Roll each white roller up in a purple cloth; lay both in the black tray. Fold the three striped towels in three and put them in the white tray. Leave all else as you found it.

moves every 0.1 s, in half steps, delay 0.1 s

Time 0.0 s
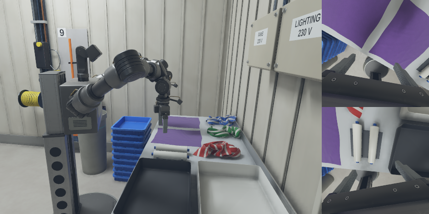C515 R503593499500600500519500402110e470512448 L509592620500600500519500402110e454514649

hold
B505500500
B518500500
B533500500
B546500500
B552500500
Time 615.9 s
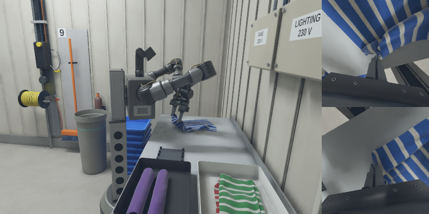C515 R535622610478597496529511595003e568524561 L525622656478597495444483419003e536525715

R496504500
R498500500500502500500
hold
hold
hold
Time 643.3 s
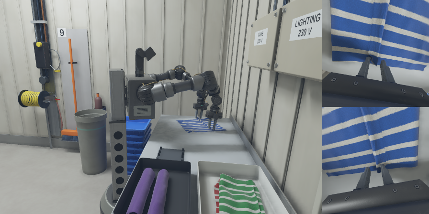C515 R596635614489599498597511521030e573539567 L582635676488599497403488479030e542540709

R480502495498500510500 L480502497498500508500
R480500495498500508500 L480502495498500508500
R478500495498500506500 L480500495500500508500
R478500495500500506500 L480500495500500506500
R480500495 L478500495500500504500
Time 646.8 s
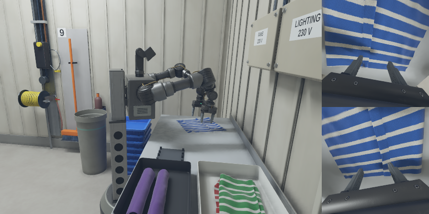C515 R591628625486599497597514521070e570537578 L580629665486599497403485479070e543537700

R519522519 L522522491
R510520508 L510518494500500500500
R502518502 L502518496
R498518500 L498516498
R496516500500500500500 L496516500
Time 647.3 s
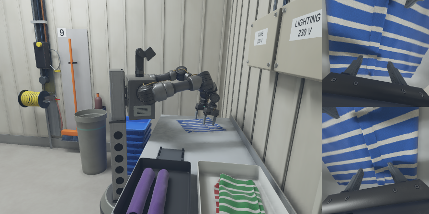C515 R594634628485599497597515521070e571542582 L584634663485599497404484479070e545541696

R494512500 L494512500
R494508498 L494508500
R492504498 L492504498
R490502498e500494496 L490500498
R488498498 L488500498500500502500
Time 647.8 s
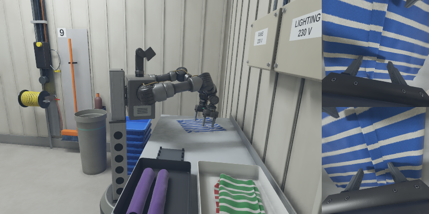C515 R592636628485599497597515521070e571543582 L583636662485599497404484479070e545542698

R486498498500500502500 L486498498
R486498498 L486500498500500502500
R486500496498500504500 L486498498500500502500
R486496498 L486496498
R486494498 L488494498498500502500
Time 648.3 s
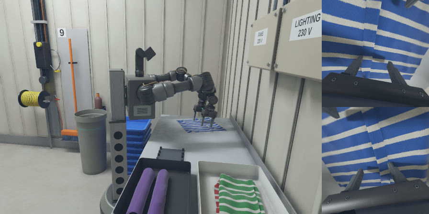C515 R589636627483599497596517521070e571542580 L579636662483599497404483479070e545542699

R488490498500500502500 L488490498498500504500
R490488498500500504500 L488488498
R490490498500500504500 L490490498500500504500
R488492498500500504500 L488492498500500504500
R486494498500500504500 L488494498500500504500
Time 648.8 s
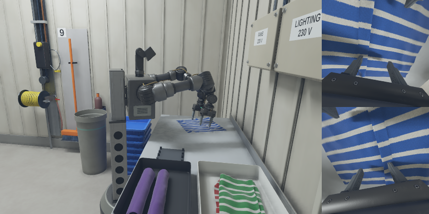C515 R586634627481598496596519521070e571540579 L576634661480598496404480479070e544541700

R486494498498500504500 L486494498500500504500
R484496497498500504500 L484496497498500504500
R484498497500500504500 L484498497498500504500
R484498495500500504500 L484500497
R484498495 L482500495500500504500
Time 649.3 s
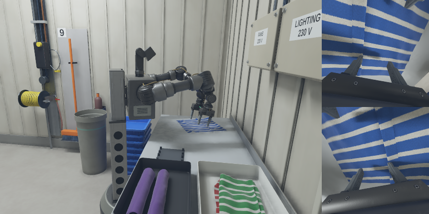C515 R582633626478597496595523521070e571540578 L573633661477597495405477479070e544540702

R484500495500500502500 L482498495
R484500497500500502500 L484498497
R482500497 L484500497500500502500
R482498497500500502500 L484500497
R484498495 L482500495
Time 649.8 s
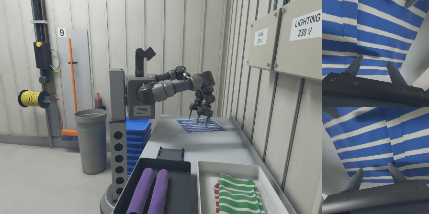C515 R578633625476597495595524520070e572540575 L569633660475597495406475479070e544540703

R484498495 L484498495
R484492497 L484492497500500498500
R482484497500500496500 L482482497500500496500
R482472497500500492500 L482472495500500492500
R482466495502500490500e493466482 L482468495502500490500e488466514
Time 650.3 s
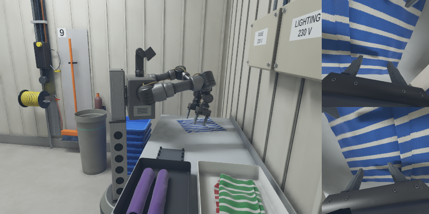C515 R574631624477597496595523520070e572538572 L564631659477597495405476479070e543538707

R486470496502500490500 L486470498502500492500
R490478498 L490478498502500494500
R496488500500500498500 L496488500
hold
R500500500500500500500
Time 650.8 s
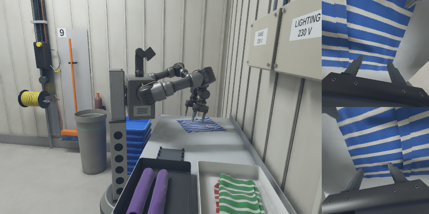C515 R572625624483599497596517521070e571533570 L562625658483598496404482479070e541533708

hold
hold
R512502502500500498460 L512500502500500498460
R528504507500500496460 L528504505500500496460
R550508512500500494460 L550508510502500494460
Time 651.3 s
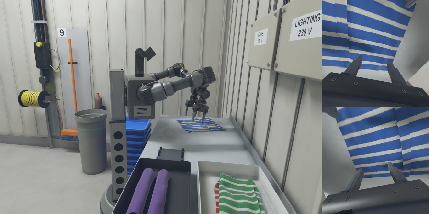C515 R573625624484599497596516521070e571533571 L563625658484599496404483479070e541533708

R566510514502500494500 L568510514502500492500
R579512517502500492460 L581512517502500490500
R587514519502500488471 L587516519502500490500
R585516519502500488500 L583518517502500490460
R577518517502500490500 L575518517502500490465
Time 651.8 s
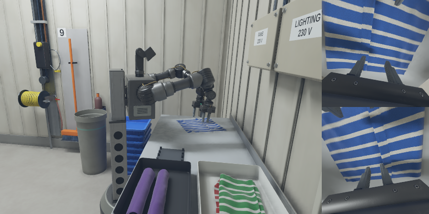C515 R592628628490600498597510521013e570537579 L582628663490599498403489478040e544537700

R560518512502500492500 L560518512502500492500
R540518509 L542518507500500494500
R520522505500500496500 L520520503
R508524502 L506522502
R500526502 L500526500
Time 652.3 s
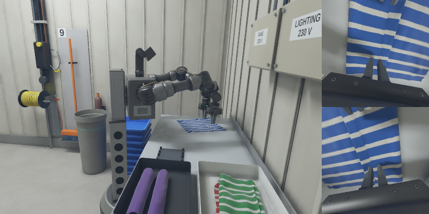C515 R603633631495600499598505521012e570542585 L593633665494600498403494478012e545543695

R500526500 L500526500
R500520500 L500520500
R500514500 L500514500e500500498
L500508500e500498496
hold
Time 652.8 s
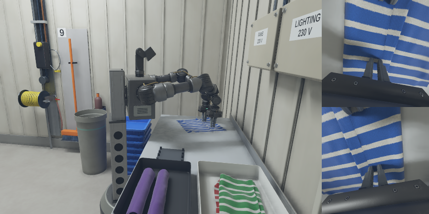C515 R603638631495600499598505521012e571546585 L593638665494600498403494478012e546545694

R500500500
hold
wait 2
R484500497500500500532e500488488 L484500495500500500532
R472500495 L472500493
R476500493 L476500495
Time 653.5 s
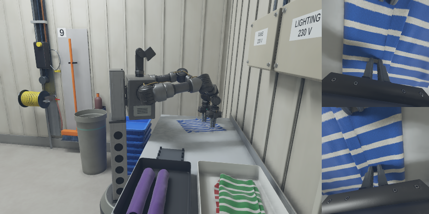C515 R601639630495600499598505521013e571544583 L591638664495600499403494478022e546544697

hold
R500500500 L500502500500500500500
hold
hold
hold
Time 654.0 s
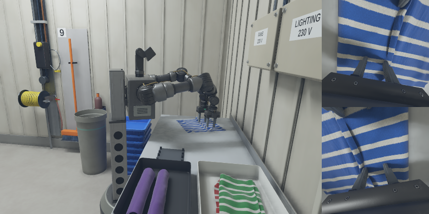C515 R599638630495600499598505521044e571544582 L589638664495600499403495478044e545544698

hold
L500500500
R500502500
hold
R502504500
hold
hold
R500502500
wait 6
R484500497500500506536 L484498497500500506535
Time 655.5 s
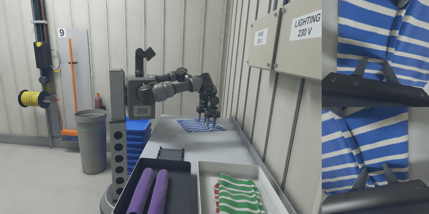C515 R599638630495600499598505521044e571544582 L589638664495600499403495478044e545544698

R472496495498500510500 L472494495498500510500
R476496495498500510500 L476494495498500510500
hold
hold
hold
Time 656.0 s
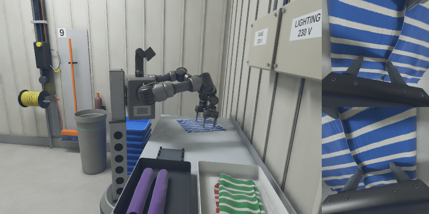C515 R595638629490599498597510521080e571543582 L585637663490599497403489478079e545543698

hold
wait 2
R498498498 L498498500
R494494498 L496494498
R492490498500500502500 L492490498500500502500
R488488498500500504500 L486488498
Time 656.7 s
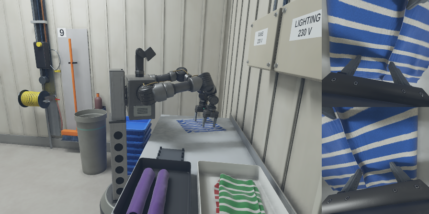C515 R594637629490599498597511521080e571542581 L585636663489599498403489478079e545542698

R480492497 L478492495500500504500
R472498495498500504500 L470498495
R462500491498500504500 L460500493498500504500
R454500488500500504500 L454500490498500504500
R452500490500500504500 L454500490500500504500
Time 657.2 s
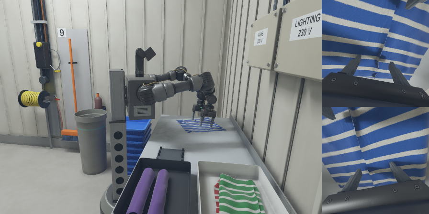C515 R587636627486599497597514521080e572541577 L576635661486599497403486479079e544541703

R456502490 L456502490500500504500
R464502493 L466502493
R472502495 L472502495
R478502497 L478502495
R480502495e500496496 L480502495
